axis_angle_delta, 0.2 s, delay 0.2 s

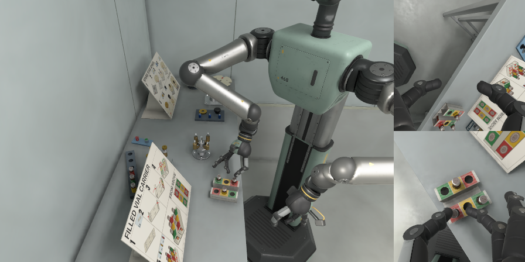R 380 -60 949, 52 14 -84, 26 -97 0, 20, tips 0 -20 145, 23 80 145, 0 18 146, -23 90 140. L 452 238 983, 43 -18 -88, 87 -18 46, 54, tips 0 37 133, 23 -102 129, 0 -35 134, -23 -103 129. Base. Camera 1001 470 1808, -49 -61 -62, -77 63 -1

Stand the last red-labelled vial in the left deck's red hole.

right position: 4.3 -9.6 3.7; rotation: -0.02 0.30 -0.95 7.4; gripper: 4.1; thumb: 0.0 -1.0 0.0; index: 0.0 2.0 -1.3; middle: 0.0 1.1 0.0; ring: 0.0 1.0 -0.8
left position: 0.0 -0.1 0.0; rotation: 1.00 0.05 0.03 0.1; gripper: 5.5; thumb: 0.0 0.1 0.0; index: 0.0 0.0 0.0; middle: 0.0 0.0 0.0; ring: 0.0 0.0 0.0
base: 0.0 0.0 0.0
